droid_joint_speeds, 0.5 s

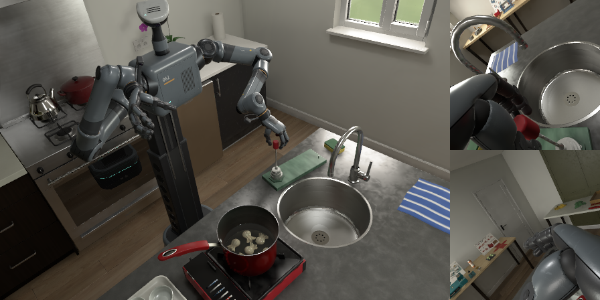R joints 14 68 40 127 -136 91 -74, 511 -382 1584, 89 25 -37, 29 -96 5, 96, tips 17 -13 122, 29 106 123, 6 107 125, -18 107 121. L joints 45 62 -70 124 25 -79 94, 533 155 1143, -1 0 -100, -97 -25 1, 36, tips 17 -21 124, 26 -74 125, 6 -73 125, -13 -40 67. Torso joints 921. Base. Camera 1239 -839 2100, -57 54 -62, 75 66 -11

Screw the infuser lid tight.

[0.00, 0.00, 0.00, 0.00, 0.00, 0.00, 0.00, 0.00, 0.000, 0.000, 0.000, 0.000, 0.000, 0.000, 0.000, 0.000, 0.000, 0.000, 0.000, 0.000, 0.08, -0.21, -0.02, -0.11, 0.08, -0.45, 0.49, 0.76, 0.000, -0.013, 0.000, -0.003, 0.019, 0.000, 0.000, 0.013, 0.000, 0.000, 0.000, 0.000, -0.001, 0.000, 0.000, 0.000]
